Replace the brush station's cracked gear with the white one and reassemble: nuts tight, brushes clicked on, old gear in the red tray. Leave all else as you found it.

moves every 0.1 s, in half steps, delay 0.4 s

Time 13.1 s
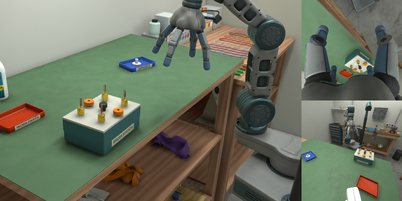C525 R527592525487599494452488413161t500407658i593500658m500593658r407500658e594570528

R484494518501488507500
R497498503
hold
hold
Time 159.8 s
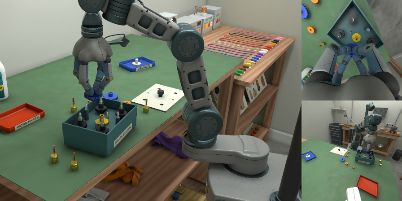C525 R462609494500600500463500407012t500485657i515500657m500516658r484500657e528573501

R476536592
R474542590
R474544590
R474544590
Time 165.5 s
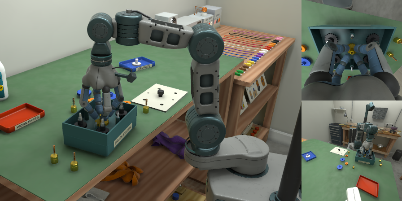C525 R469629489500600500408500461023t500478657i521500657m500521658r478500657e541571492

Rt500504500i495500500m500500499r504500500
Rt500505500i500500499r505500500
Rt500503498i493500496m500490495r506500497
Rt500511494i480500489m500476488r517500490
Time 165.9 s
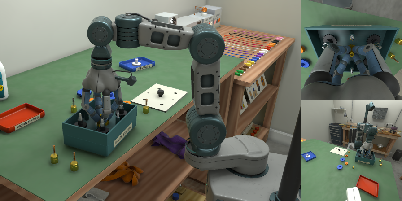C525 R469630489500600500408500461013t500484657i515500658m500515659r483500657e541571491

Rt500514491i475500485m500472484r522500486
Rm500474485
R501498501i477500486
R501494501
R501488501
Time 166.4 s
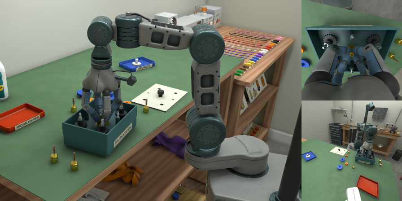C525 R469630489500600500408500461009t500486657i514500657m500514658r486500657e541571491

Rt500514492i476500485m500473484r522500486
Rt500516490i473500482m500470480r525500483
Rt500518489i470500480m500467478r528500481
Rt500518488i469501478m500466476r529501479
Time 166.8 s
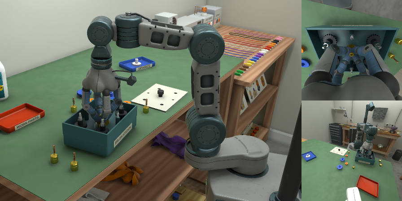C525 R469630489500600500408500461008t500487656i513500657m500514658r486500657e541571491

R500496500500494500500
R500494500500466500500t500518489r529501479
R501492501500446500500
R501492501500488500500
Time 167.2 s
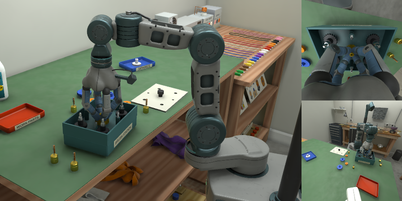C525 R469629489500600500408500461007t500487656i513500657m500513658r486500657e541571491

R500494500500548500500
R500492500500580500500
R500492500500574500500e497500477
R500492500500514500500e499500484
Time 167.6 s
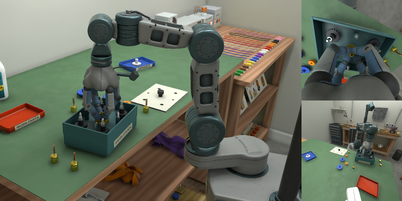C525 R469628489500600500419500441007t500487656i513500657m500513658r486500657e541571493

R501494499500456500500
R501496501500456500500
R501498501500482500500
hold
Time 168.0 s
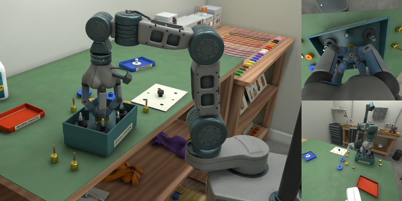C525 R469627489500600500401500484007t500487656i513500657m500513658r486500657e540571490

Ri469501479r529501480
R500498500500494500500i469501478r529501479
R500496500500466500500t500517490i469501478r529501479
R501492501500446500500i469501478r529501479
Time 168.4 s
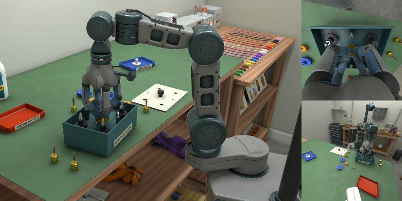C525 R469627489500600500408500461007t500487656i513500657m500513658r486500657e541571490

R501490501500488500500i469501478m501466476r529501479
R500490500500548500500i469502478m501466476r529501479
R500490500500578500500i469502478m501466476r529502479
R501490501500572500500i469502478m501466476r530502479
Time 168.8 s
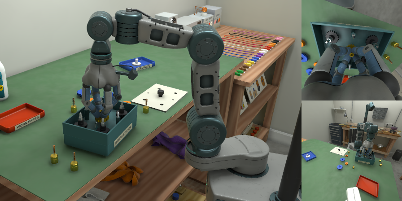C525 R469626489500600500415500447007t500487656i513500657m500513658r486500657e540571491

R501492501500516500500i469502478m501466476r530502479
R500494500500458500500i469502478m501466476r529502479
R500498500500456500500t500515492i472502482m501469479r527502482
R500500500t500516491i471502480m501467477r528502480
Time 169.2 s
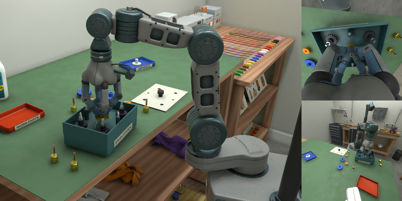C525 R469624489500600500403500476007t500487656i513500657m500513658r486500656e540571490

R500500500500496500500t500515491i472502481m501469479r527502482
Rt500511494i478502486m501474484r521502487
Ri478502486m501474484r521502487
R500494500i477502486m501474484r521502487
